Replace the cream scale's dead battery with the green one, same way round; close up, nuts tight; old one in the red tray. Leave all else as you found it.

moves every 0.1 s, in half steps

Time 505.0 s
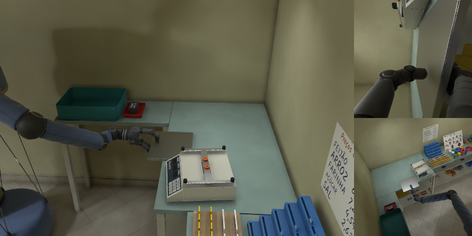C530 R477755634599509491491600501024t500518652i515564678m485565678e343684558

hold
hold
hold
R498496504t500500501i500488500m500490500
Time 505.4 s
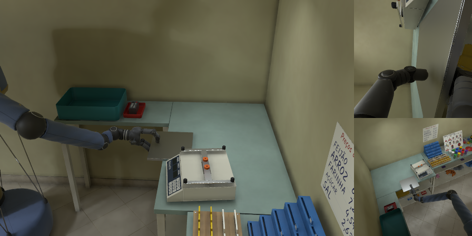C530 R478754634599509491491600501023t500518649i515564678m485565678e343684557

Ri500471500m500470500
Rt500500502i500472500
Rt500500501i500475500m500474500
Rt500500498i500476499m500476498
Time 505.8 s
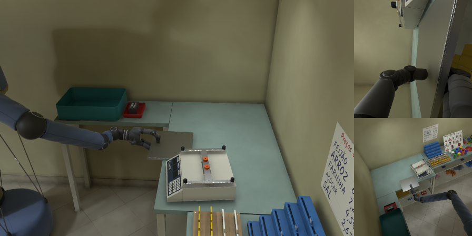C530 R478755634599509491491600501000t500518651i515539679m485539679e343685558

Rt500500495i500476497m500475496
Rt500497496i500475495m500474495
Rt500499495
Rt500503493
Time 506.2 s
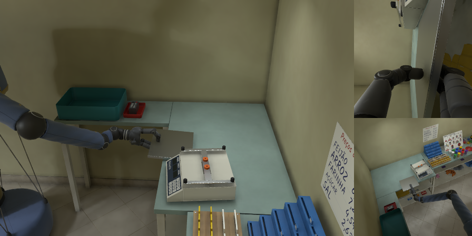C530 R478755634599510491490600501000t500509652i515530680m485530680e343684557

Rt500510488
hold
hold
hold
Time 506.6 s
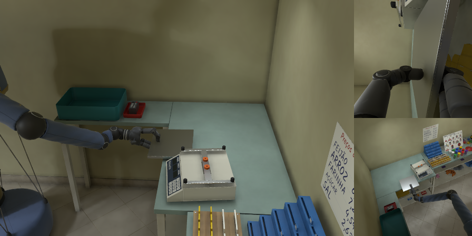C530 R478755634599510491490600501000t500510650i515528679m485528680e343684557

hold
R497494501
R497492501
hold
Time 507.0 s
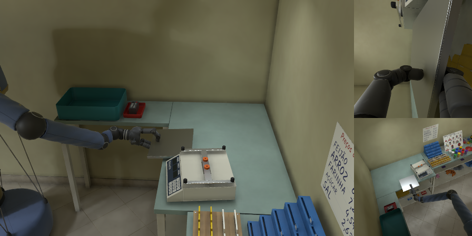C530 R478755634599510491490600501000t500510649i515528679m485528680e343684557

hold
hold
Rt500515488
Rt500524474
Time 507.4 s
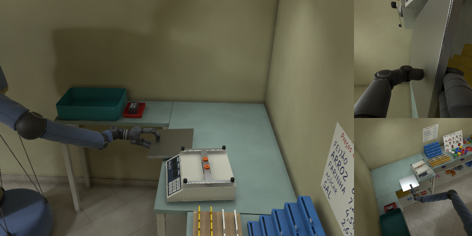C530 R478754634599510491490600501000t500512649i515529680m485529680e343684557

Rt500524473
Rt500524472
Rt500523471
Rt500523471
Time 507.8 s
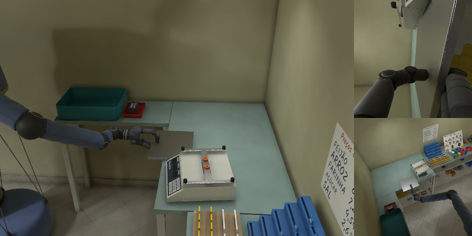C530 R478754634599510491490600501000t500520649i515538681m485538681e343684557

Rt500523470
hold
hold
hold
R498472504
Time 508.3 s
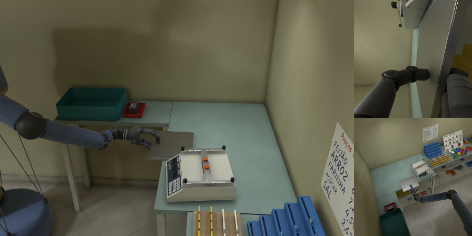C530 R478754634599510491490600501000t500522650i515541681m485541681e343684557

R498446504
R499414502
R497398501
R497384503
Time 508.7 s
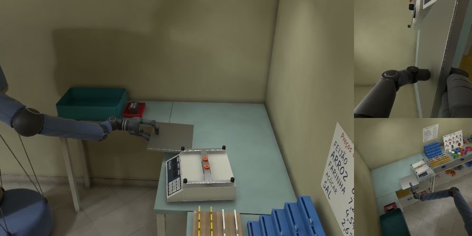C530 R478737634599510491490599501000t500524649i515542681m485542681e344676551

R499380502
R499380502e502446466
R500380496e502444466
R504390476e486454452
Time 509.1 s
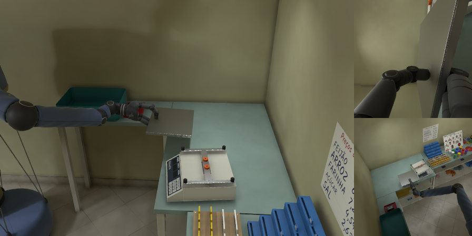C530 R478712633599510491490599501000t500523650i515542681m485542681e344664542

R508408447501498498500
R511442415500496500500
R515472395500494500500
R517490387499494502500
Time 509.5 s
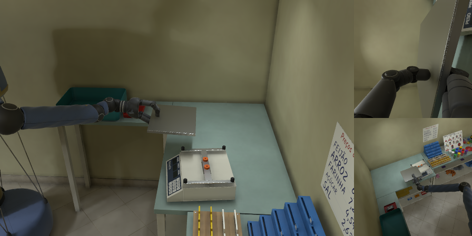C530 R481703615599512494488599501000t500524650i515543681m485543681e337659527

R517494385499496502500
R514494388499496502500e458490442
R515494386499494502500e459488445
R515492386500494500500e459486449
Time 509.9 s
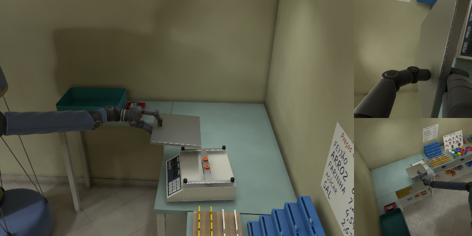C530 R486703591599514497486599500000t500524650i515543681m485543681e327656513

R516494385499494502500e463490455
R515494386501496503500e467490461
R514492388501496503500e468488464
R513492396499496502500e473488471
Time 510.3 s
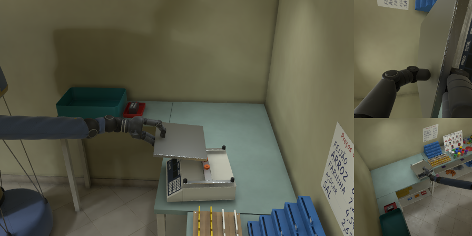C530 R490703566599517501483599500000t500524650i515543681m485543681e319652504

R513492401499496502500
R511494415500496500500
R511492426500496500500
R506494441
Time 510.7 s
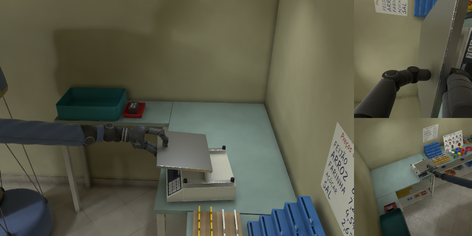C530 R493703549598519504481598500000t500525649i515543681m485543681e314650498

R505490454
R501492477
hold
hold
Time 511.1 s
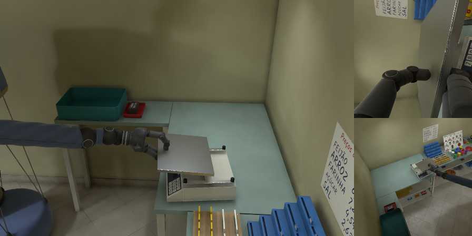C530 R494703544598519504481598500000t500524650i515543681m485543681e312650497

hold
hold
R520506515500500496500
R544518528501500494500
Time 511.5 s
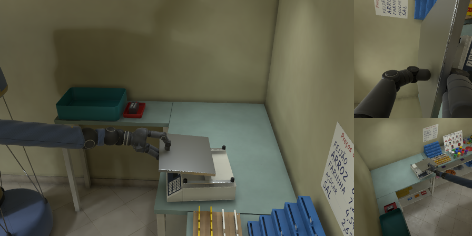C530 R497704546598518504482598500000t500524649i515543681m485543681e314651499

R561528540499500493500e566534568
R562528538499502493500
R562526538500502491500
R558528536
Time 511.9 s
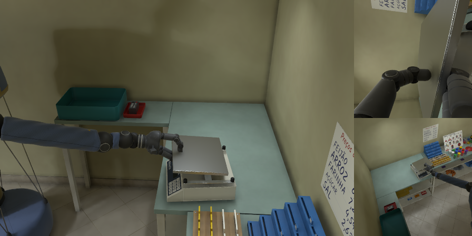C530 R511711553599514503486599500000t500524649i515543681m485543681e326657512

R549530532499502493500
R537534525
R520538513
R506536507
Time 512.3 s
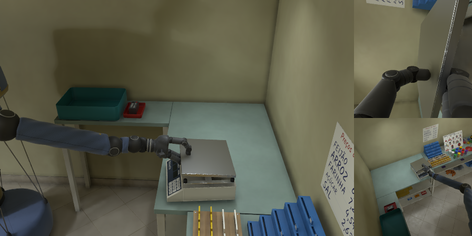C530 R518720557599513503488599499000t500524649i515543681m485543681e334664525

R497530503
R497516501500500496500
R494510504
R490506502
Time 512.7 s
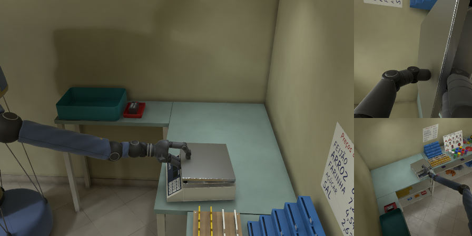C530 R518724557599511503489599499000t500525649i515543681m485543681e334668528

R490502502500500496500
R490502502
hold
R492494503501500498500
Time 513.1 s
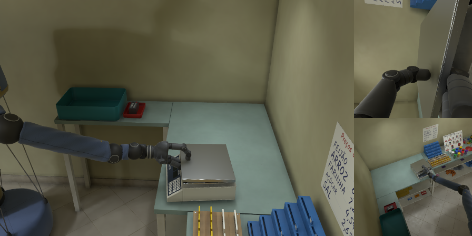C530 R518726557600509503491600499000t500524649i515543681m485543681e334670528

hold
hold
Rt500500494i500501500m500499500
Rt500496497i500523499m500523499
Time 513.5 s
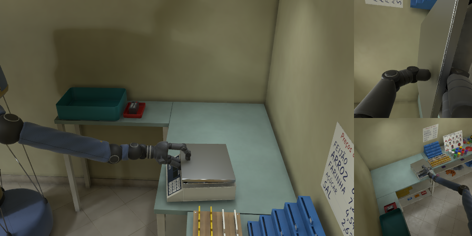C530 R518726557600509503491600500000t500524647i515545682m485545682e334670528

Rt500493499i500532497m500532497
Rt500497496i500533496m500533496
Rt500504492i500522495m500522495
R496504505t500506494i500506498m500506498
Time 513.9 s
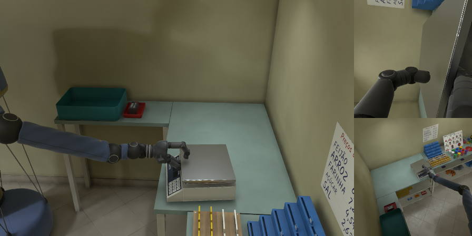C530 R517724557600508503492600500029t500522640i515573679m485573679e334670528

Rt500505497m500502499
hold
hold
hold
Rt500500497i500489498m500489498
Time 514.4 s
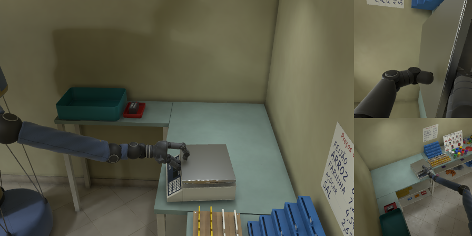C530 R517724557600508503492600499021t500526639i515569679m485569680e334670528

Rt500500498i500485499m500487499
Rt500500499m500489499
Rt500500501i500493500m500494500
R497494503499500502500i500494499m500494499
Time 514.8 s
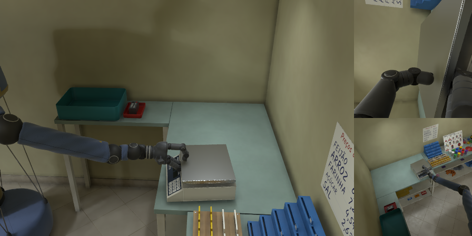C530 R517726557600509503491600500007t500526638i515555678m485557678e334670528

Rt500500502i500494499m500493499
Rt500500502i500495499m500493498
Rt500500501
Rt500500497m500498499
hold
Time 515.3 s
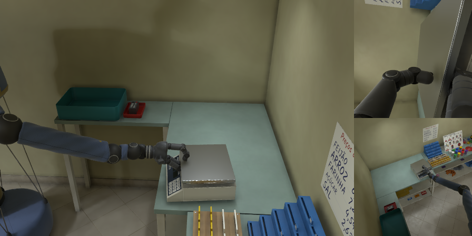C530 R517726557600509503491600499003t500526639i515552677m485551677e334670528

Rm500498500
hold
R495492502
R482490501
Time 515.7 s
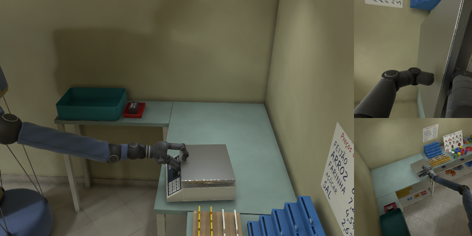C530 R516726557600510503491600499003t500526636i515552677m485552677e333670528

R465488500
R454492500
R452498501
R455506502e479504478
